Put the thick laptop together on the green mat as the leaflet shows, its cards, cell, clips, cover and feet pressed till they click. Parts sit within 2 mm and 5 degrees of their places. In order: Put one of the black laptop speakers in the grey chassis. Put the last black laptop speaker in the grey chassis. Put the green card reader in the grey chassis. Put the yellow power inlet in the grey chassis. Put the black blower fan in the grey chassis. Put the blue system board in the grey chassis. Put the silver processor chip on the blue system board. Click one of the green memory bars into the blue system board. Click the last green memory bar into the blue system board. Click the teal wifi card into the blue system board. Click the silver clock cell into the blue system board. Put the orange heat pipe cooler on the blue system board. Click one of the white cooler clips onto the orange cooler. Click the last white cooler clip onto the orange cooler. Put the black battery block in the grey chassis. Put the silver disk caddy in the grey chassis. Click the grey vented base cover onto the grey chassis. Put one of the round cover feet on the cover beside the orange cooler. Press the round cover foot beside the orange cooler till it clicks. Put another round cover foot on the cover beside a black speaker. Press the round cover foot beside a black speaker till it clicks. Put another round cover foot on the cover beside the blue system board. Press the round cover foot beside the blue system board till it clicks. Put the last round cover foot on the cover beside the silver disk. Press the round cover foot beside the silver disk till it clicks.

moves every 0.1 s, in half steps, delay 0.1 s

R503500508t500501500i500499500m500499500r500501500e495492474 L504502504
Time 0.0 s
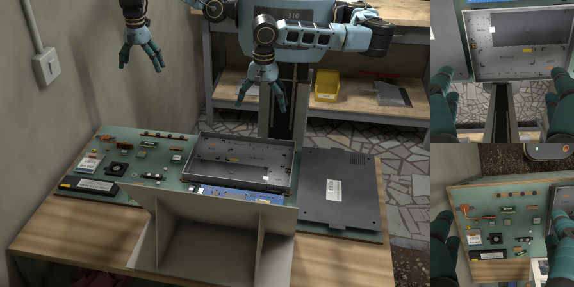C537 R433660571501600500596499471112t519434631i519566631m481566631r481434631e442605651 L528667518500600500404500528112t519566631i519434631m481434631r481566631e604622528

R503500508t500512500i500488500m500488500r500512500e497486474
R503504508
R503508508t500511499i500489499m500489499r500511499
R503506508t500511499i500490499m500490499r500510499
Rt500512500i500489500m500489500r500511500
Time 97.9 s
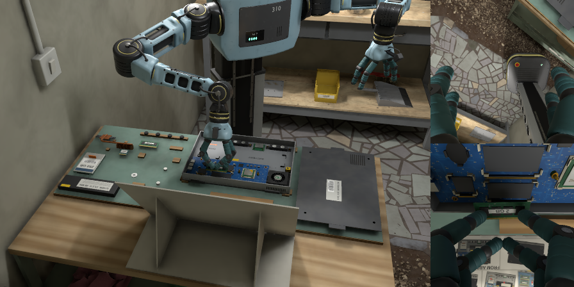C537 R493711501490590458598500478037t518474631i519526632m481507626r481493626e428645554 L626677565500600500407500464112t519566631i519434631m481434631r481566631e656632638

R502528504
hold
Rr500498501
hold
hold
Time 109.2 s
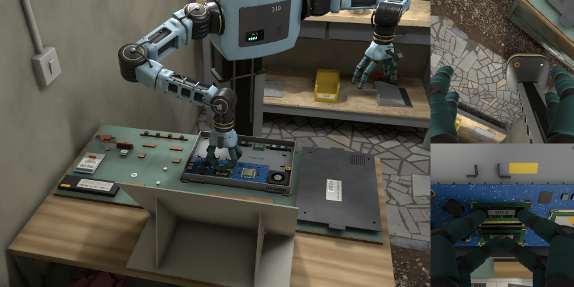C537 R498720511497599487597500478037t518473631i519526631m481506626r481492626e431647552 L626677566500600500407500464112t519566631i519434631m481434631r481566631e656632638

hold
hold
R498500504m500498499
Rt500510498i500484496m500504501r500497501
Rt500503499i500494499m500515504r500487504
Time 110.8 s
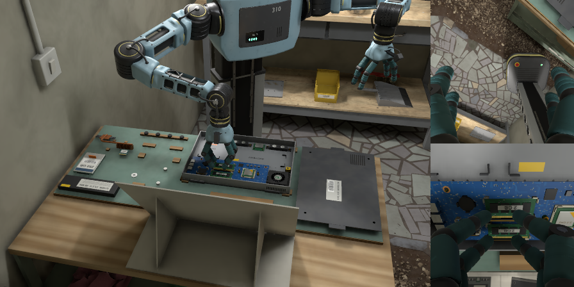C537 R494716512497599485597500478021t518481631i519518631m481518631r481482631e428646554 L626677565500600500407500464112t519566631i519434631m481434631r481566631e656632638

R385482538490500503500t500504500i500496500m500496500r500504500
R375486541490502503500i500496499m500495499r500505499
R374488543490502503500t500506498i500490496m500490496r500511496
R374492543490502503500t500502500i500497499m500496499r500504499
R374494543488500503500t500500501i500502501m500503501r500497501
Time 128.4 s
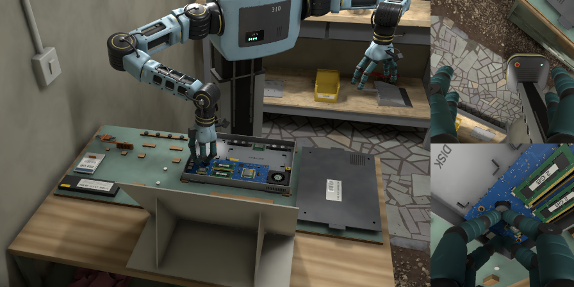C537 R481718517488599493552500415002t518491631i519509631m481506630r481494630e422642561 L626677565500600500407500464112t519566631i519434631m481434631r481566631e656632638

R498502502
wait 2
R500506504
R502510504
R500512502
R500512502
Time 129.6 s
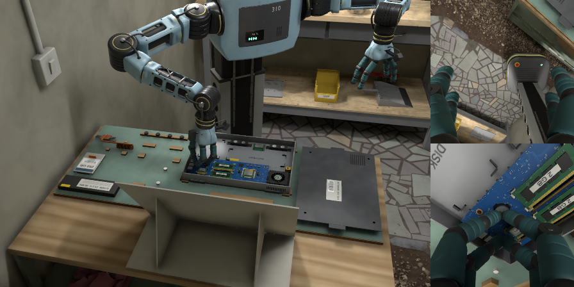C537 R481720517488599492552500415002t518491631i519509631m481506630r481494630e422642560 L626677566500600500407500464112t519566631i519434631m481434631r481566631e656632638

R498522502
R498514502
R498504502
hold
R498502504
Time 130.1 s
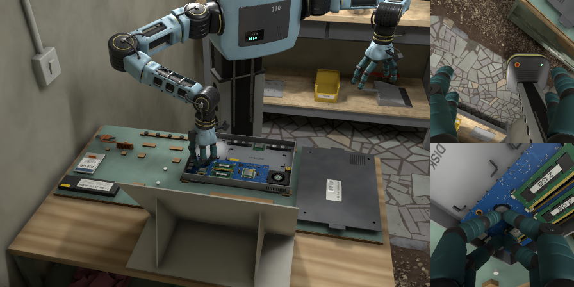C537 R481720517489599493552500415002t518491631i519509631m481506630r481494630e422642560 L626677566500600500407500464112t519566631i519434631m481434631r481566631e656632638

hold
hold
hold
Rt501509496i500486494m500490495r500510495
R498500502t501504498i500494497m500497498r500503498
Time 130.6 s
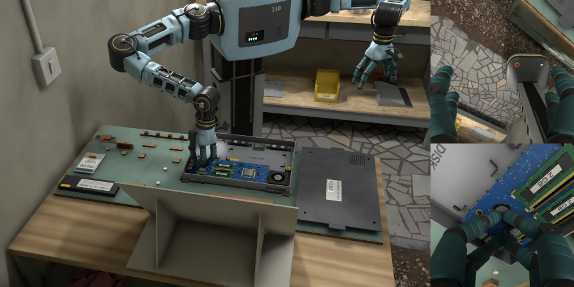C537 R481720517488599493552500415002t518491631i519509631m481506630r481494630e422642560 L626677565500600500407500464112t519566631i519434631m481434631r481566631e656632638

Rt501498499i500502499m500505500r500495500
Rt500496500i500505500m500507501r500492501
Rt500495501
Rt500497501m500504501
Rt500499500
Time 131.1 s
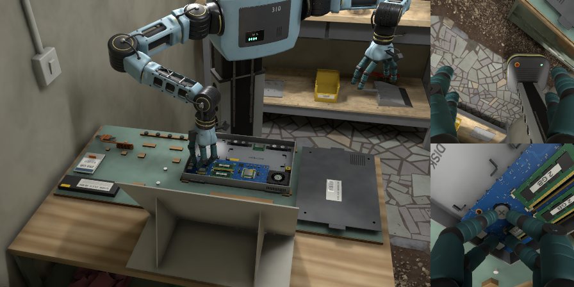C537 R481720517488599493552500415011t519486631i519513631m481512631r481487631e422642560 L626677565500600500407500464112t519566631i519434631m481434631r481566631e656632638

hold
Rm500501500
hold
R498494504t500494500i500506500m500507500r500494500
R498480504m500506500
R491470509
R477466514498504498500
R452470527498512496500
R426480542497518494500
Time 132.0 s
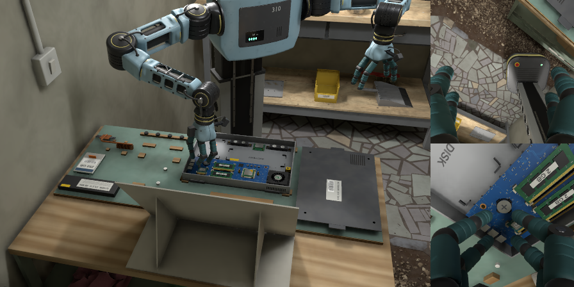C537 R480716518488599492552500415023t519481631i519519631m481519631r481481631e421641562 L626677565500600500407500464112t519566631i519434631m481434631r481566631e656632638

R403488554497524494500
R388496562495526492500
R382500566495530492500e463466614
R380502566495530492500
R380502566495530494500
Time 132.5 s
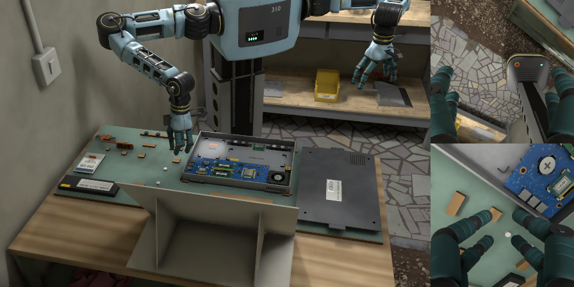C537 R460713528492599491537495407023t519481631i519520631m481519631r481481631e410633585 L626677566500600500407500464112t519566631i519434631m481434631r481566631e656632638

R380502566493530495500
R378504569493530495500
R380504568493530495500e516474597
R380506568493528495500e521480588
R380506566494528497500e522488578
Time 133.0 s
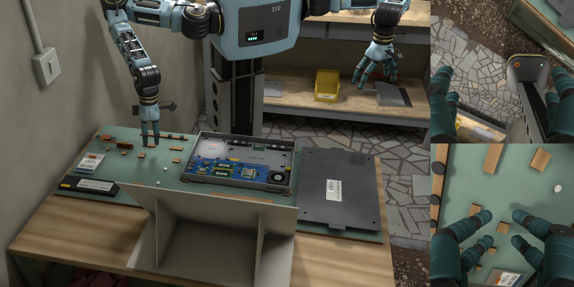C537 R435713542495599488516489402023t519481631i519520631m481519631r481481631e411624614 L626677565500600500407500464112t519566631i519434631m481434631r481566631e656632638

R380506568494530497500
R380506568494530497500e523480546
R382508568491530495500e520462520
R382508566492528497500e514450495
R392508561492526497500e508448479
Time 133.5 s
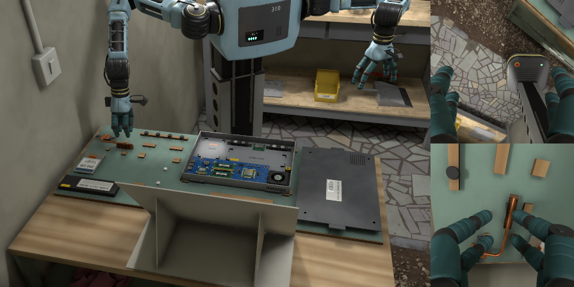C537 R410714555495599483494483402023t519481631i519520631m481519631r481481631e418619631 L626677566500600500407500464112t519566631i519434631m481434631r481566631e656632638

R407510552494522499500e501458470
R430514539494518501500e494468460
R456522525e487478451
R477524514e485484451
hold
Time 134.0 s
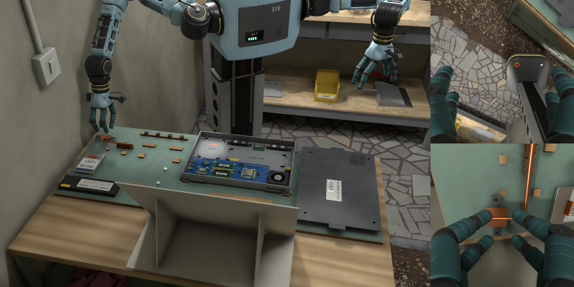C537 R392717565494598479479479405023t519481631i519520631m481519631r481481631e419611629 L626677565500600500407500464112t519566631i519434631m481434631r481566631e656632638

hold
hold
hold
R498510502502500498500
R498520502501500494500
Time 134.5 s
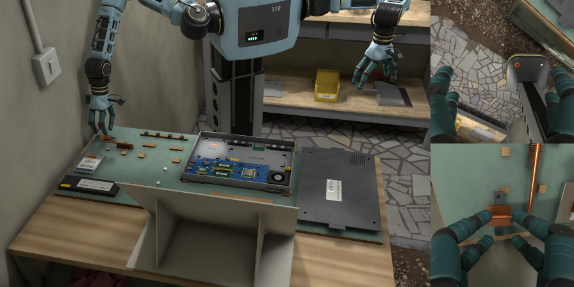C537 R391719565494598479478478405023t519481631i519520631m481519631r481481631e418610626 L626677566500600500407500464112t519566631i519434631m481434631r481566631e656632638

R496526502
R496524502
R498520504
R498514504
hold
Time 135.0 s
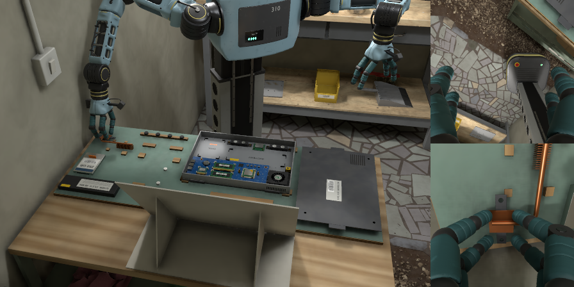C537 R391724565496598480478480405023t519481631i519520631m481519631r481481631e417613625 L626677565500600500407500464112t519566631i519434631m481434631r481566631e656632638

hold
R498502502
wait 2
Rt500505500i500495500m500494500r500506500
hold
Rt500505500i500495500m500494500r500506500
Rt500500499i500495500m500494500r500506500
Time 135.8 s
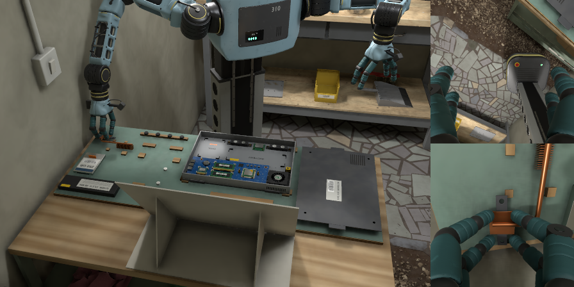C537 R392724565496598480478480405017t519484631i519517631m481516631r481484631e416614624 L626677565500600500407500464112t519566631i519434631m481434631r481566631e656632638

Rt500499500i500499500m500494500r500506500
Rm500494500r500506500
Rm500494500r500506500
Rt500502499i500495498m500496498r500504498
Rt500509496i500485494m500488493r500512493
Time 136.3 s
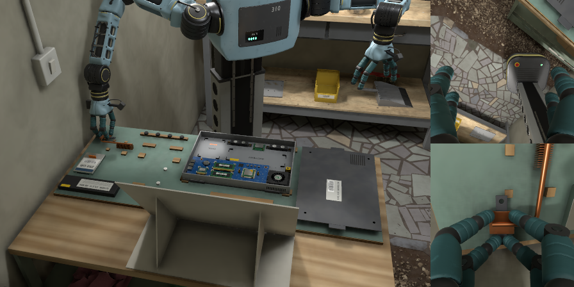C537 R392724565496598480478480405016t519483631i519515631m481507631r481492632e416614625 L626677565500600500407500464112t519566631i519434631m481434631r481566631e656632638

Rt500515494i500476489m500480488r500520488
Rt500517493i500473487m500477486r500523486
hold
Ri500473486m500479487
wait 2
R496488504
R498474502
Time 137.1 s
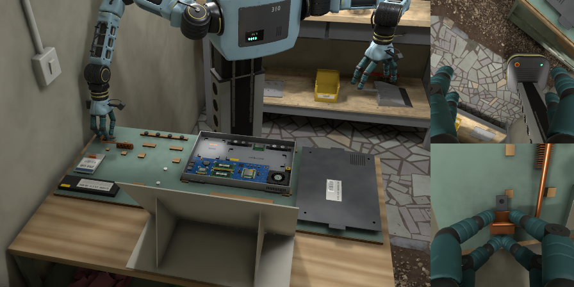C537 R392724565496598480478480405016t519484631i519516631m481505629r481494630e416614625 L626677565500600500407500464112t519566631i519434631m481434631r481566631e656632638

R504460500
R518456494502500500500
R543464484
R567474471504500500500
R592482456
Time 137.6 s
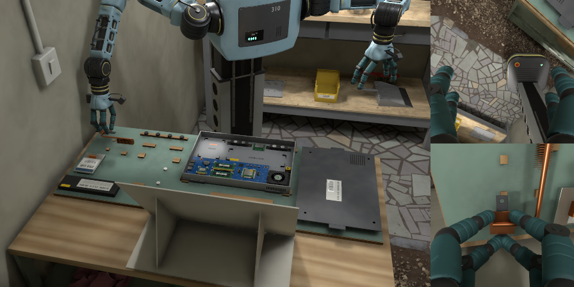C537 R394717564496598481478480404016t519484631i519516631m481505630r481494630e419609626 L626677566500600500407500464112t519566631i519434631m481434631r481566631e656632638

R611486448504500498500
R621486445506500497500
R625486445e487492429
R625484445506500497500
R625484443
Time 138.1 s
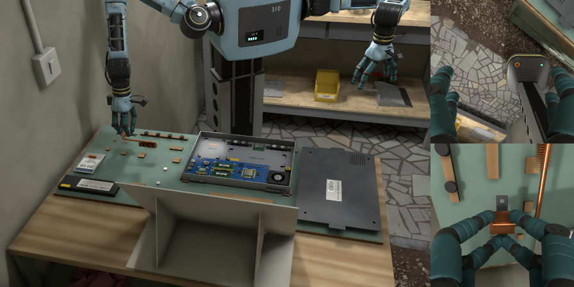C537 R417713553496599485478484404016t519484631i519516631m481505630r481494630e419601614 L626677565500600500407500464112t519566631i519434631m481434631r481566631e656632638

R623486443504500498500
R623488443504500498500
R625492443506502497500
R625496443
R627498443504500498500
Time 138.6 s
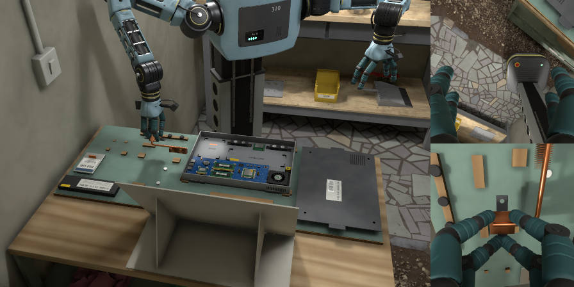C537 R443710541497599489477489403015t519484631i519516631m481505630r481494630e415607601 L626677565500600500407500464112t519566631i519434631m481434631r481566631e656632638

R625498443504500498500
R625498443504500496500
R625498443504500496500
R627498443504500498500
R627498445506500497500
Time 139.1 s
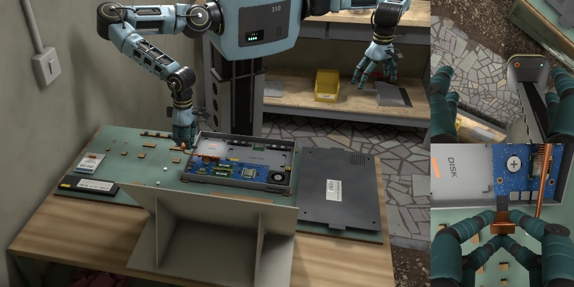C537 R470710528498600493477493403015t519484630i519516631m481505630r481494630e413628578 L626677565500600500407500464112t519566631i519434631m481434631r481566631e656632638

R627498445
R627500445504500498500e609618388
R627498445504500498500
R623498445504498500500
R612498452
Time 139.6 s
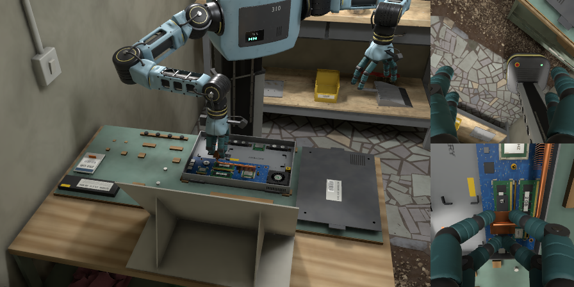C537 R497709515499600498476498403015t519485630i519515631m481505630r481494630e429653556 L626677565500600500407500464112t519566631i519434631m481434631r481566631e656632638

R594502458502498500500
R568518473t500509496i500485492m500478487r500523486
R540530482t500497503i500504504m500500501r500502501
R518530494t500498503
R504518498498500498500t500499503i500502504m500499501
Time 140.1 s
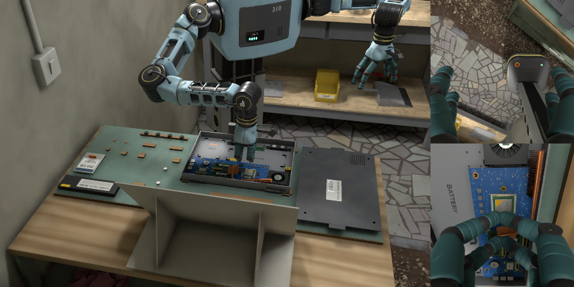C537 R516711507499600501477501403000t519492628i519504628m481505630r481494630e448662545 L626677565500600500407500464112t519566631i519434631m481434631r481566631e656632638

R498508502t500502501i500499502
Rt500504501i500497501
Rt500505500
R496500504t500501499i500498498m500496498r500505498
R490498503502498498500t500496499i500502499m500501499r500499499
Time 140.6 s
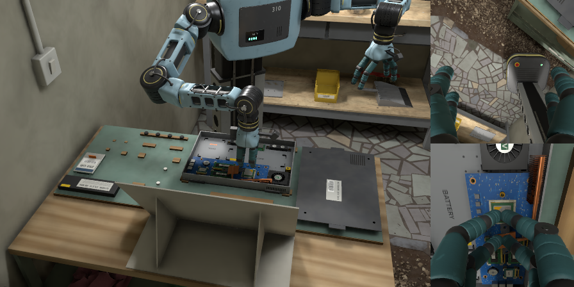C537 R517713506499600500477500403000t519493632i519506632m481507632r481493632e448662545 L626677566500600500407500464112t519566631i519434631m481434631r481566631e656632638

R480496504505498493500t500491499i500509499m500508499r500492499
R464496504511496487500t500490500i500512500m500512499r500488499
R450498505512494483500t500492500i500511500
R442500504514492480500
R444504504514492482500i500503500m500503500r500497500
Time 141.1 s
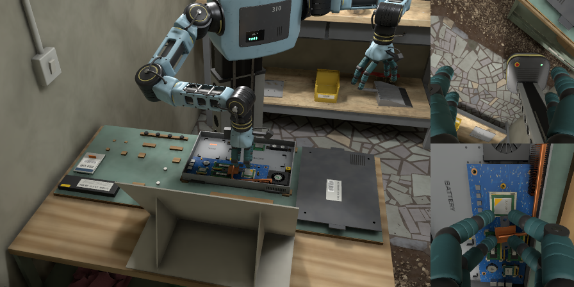C537 R512712507505600505479506402018t519482631i519516631m481516631r481484631e443661547 L626677566500600500407500464112t519566631i519434631m481434631r481566631e656632638

R456508502513494487500
R470512503509496491500
hold
hold
hold
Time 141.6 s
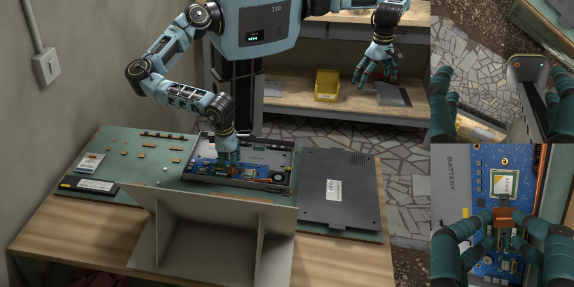C537 R504714507514598513484516402022t519481631i519519631m481519631r481481631e436659551 L626677565500600500407500464112t519566631i519434631m481434631r481566631e656632638

R496510504
R496520504502500500500
R496526504
R498524504
R498520504
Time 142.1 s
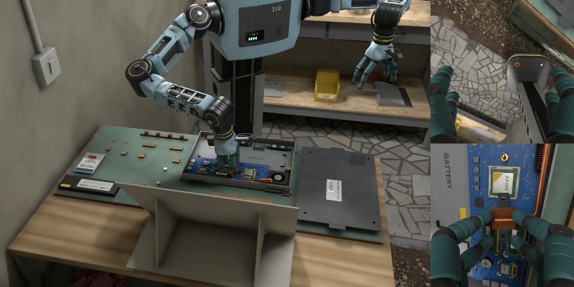C537 R504717507514598515484517403022t519481631i519519631m481519631r481481631e436660552 L626677565500600500407500464112t519566631i519434631m481434631r481566631e656632638

R498514504
R498508502
R498504502
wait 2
Rt500505500i500495500m500496500r500505500
hold
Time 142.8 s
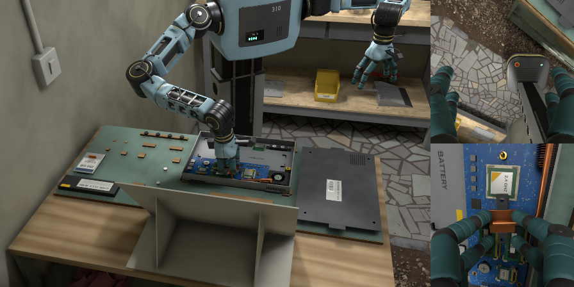C537 R504719507514598515484517403022t519481631i519519631m481519631r481481631e437661552 L626677566500600500407500464112t519566631i519434631m481434631r481566631e656632638

Rt500505500
Rt500505500i500498500m500496500r500505500
Rt500499500i500500499m500496500r500505500
Rm500496500
Rt500499499m500496500r500505500
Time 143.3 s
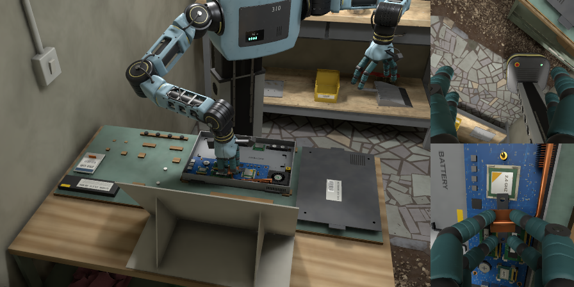C537 R504718507515598515484517403016t519485632i519517631m481513631r481488631e437661552 L626677566500600500407500464112t519566631i519434631m481434631r481566631e656632638

Ri500501500m500496500r500505500
Rm500496500r500505500
Rt500499500m500496500r500504500
Rm500496500
Rm500499500r500501500
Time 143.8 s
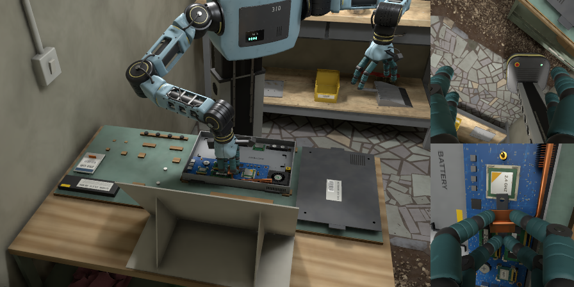C537 R504719507514598515484517403017t519484630i519517630m481508631r481494631e437661552 L626677566500600500407500464112t519566631i519434631m481434631r481566631e656632638

Rt500506498i500491497m500491495r500511494
Rt500512496i500482493m500482490r500520489
Rt500516493i500475488m500477486r500526484
hold
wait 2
R498490502
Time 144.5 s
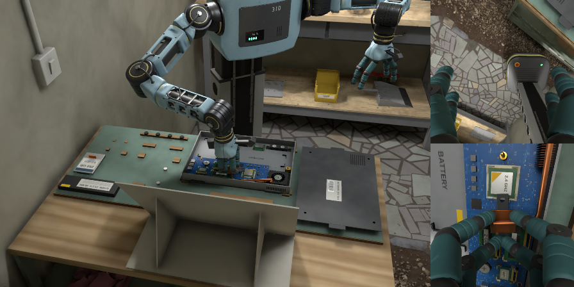C537 R504719507514598514484517403016t519485630i519517631m481505630r481495631e437661552 L626677566500600500407500464112t519566631i519434631m481434631r481566631e656632638

R498478504
R500460504498500502500
R506450503496500504500
R524456502493502509500
R544468502487506515500
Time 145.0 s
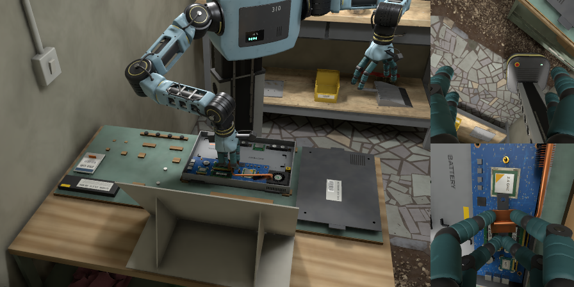C537 R504712507513598513484515402016t519485630i519517631m481505630r481495631e436660551 L626677565500600500407500464112t519566631i519434631m481434631r481566631e656632638

R559484502482508522500
R562494502480510524500
R550512501484508518500
R532528503489506511500
R513540505494502505500
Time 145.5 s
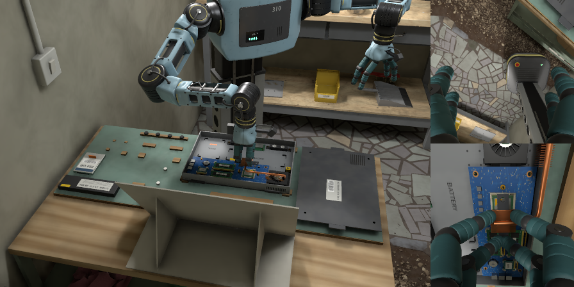C537 R515710506499600502477502403016t519485630i519517631m481505630r481495631e447662545 L626677565500600500407500464112t519566631i519434631m481434631r481566631e656632638

R502538504
R496526502
R498514502
hold
hold
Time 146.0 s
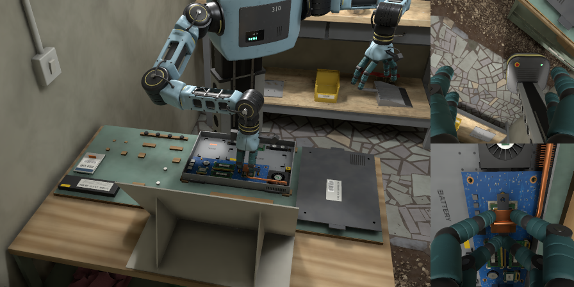C537 R516716506498600501477500403016t519485630i519517631m481505630r481495631e449664545 L626677565500600500407500464112t519566631i519434631m481434631r481566631e656632638

hold
R498504502
R498510502
R498514502
R498516502
R498516502
